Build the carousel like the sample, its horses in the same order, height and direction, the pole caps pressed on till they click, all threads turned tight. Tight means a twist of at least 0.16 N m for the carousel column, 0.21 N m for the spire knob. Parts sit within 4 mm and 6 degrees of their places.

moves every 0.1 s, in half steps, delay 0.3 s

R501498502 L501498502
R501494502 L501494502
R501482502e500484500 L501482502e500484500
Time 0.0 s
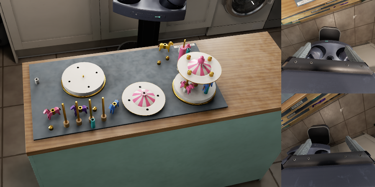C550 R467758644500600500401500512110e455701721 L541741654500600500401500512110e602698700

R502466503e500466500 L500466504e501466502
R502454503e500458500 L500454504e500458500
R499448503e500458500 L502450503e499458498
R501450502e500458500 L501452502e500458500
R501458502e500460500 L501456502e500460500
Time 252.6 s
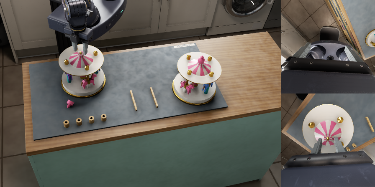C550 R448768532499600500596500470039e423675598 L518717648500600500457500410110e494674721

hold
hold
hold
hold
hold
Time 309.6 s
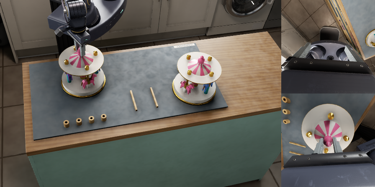C550 R448770533500600500446500584028e424675597 L518717648500600500457500410110e494675721

R499498503500616500500
R499498503500612500500
R499498503500592500500
R499498503500566500511
R499498503500536500500
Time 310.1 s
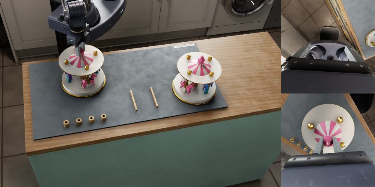C550 R448770533500600500551500586028e424675598 L518717648500600500457500410110e494675721

hold
R498498501500502500500
hold
hold
R499498503
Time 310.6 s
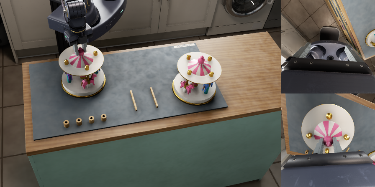C550 R448770533500600500581500558034e424675598 L518717648500600500457500410110e494675721

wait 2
R499498503500476500500
R499498503500446500500
R498500501500418500500
R498500501500394500500
R499498503500384500500
R499498503499382498500
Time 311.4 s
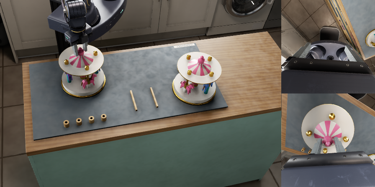C550 R448770533500600500569500572039e424675598 L518717648500600500457500410110e494675721

R498498501499382498500
R499498503500384500500
R499498503500384500500e505500501
R499500503500382500500
R498498501500382500500
